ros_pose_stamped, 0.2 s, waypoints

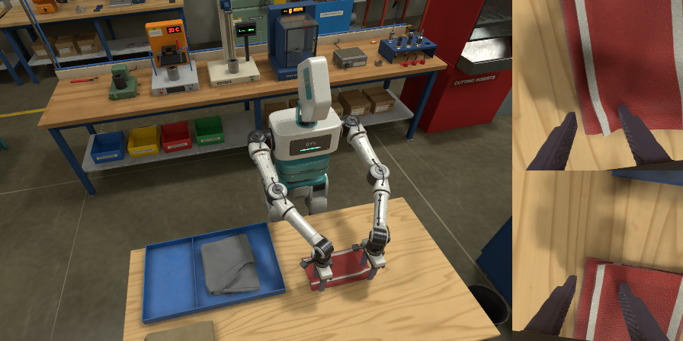R 637 -99 30, 5 0 -100, -100 0 -5, 60. L 636 131 30, 5 -1 -100, -100 0 -5, 60. Base. Camera 1221 -449 1386, -70 12 -70, 21 98 -4
right_pose: {position: {x: 0.6365, y: -0.0987, z: 0.0301}, orientation: {x: -0.707, y: 0.706, z: -0.016, w: 0.018}}
right_gripper: {position: 0.0604}
left_pose: {position: {x: 0.6358, y: 0.1311, z: 0.0296}, orientation: {x: -0.708, y: 0.706, z: -0.018, w: 0.014}}
left_gripper: {position: 0.0600}
base: {forward: 0.0000, left: 0.0000, turn_left: 0.000}

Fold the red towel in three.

right_pose: {position: {x: 0.6348, y: -0.0985, z: 0.0261}, orientation: {x: -0.707, y: 0.706, z: -0.014, w: 0.016}}
left_pose: {position: {x: 0.6350, y: 0.1312, z: 0.0258}, orientation: {x: -0.708, y: 0.706, z: -0.018, w: 0.014}}
